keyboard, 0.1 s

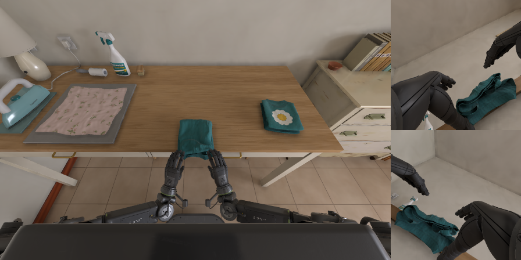R 62 585 253, -34 31 89, -4 -95 32, 81, tips 13 -11 103, 18 86 105, 3 89 106, -11 90 102, -23 88 86. L -57 586 251, 32 26 91, -2 96 -27, 81, tips 13 11 103, 18 -89 104, 3 -90 106, -10 -90 102, -23 -88 86. Base. Head 0 54. Camera 1402, 0 81 58, 100 0 0

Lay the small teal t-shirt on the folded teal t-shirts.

R> f3 i1 L> f2 i1
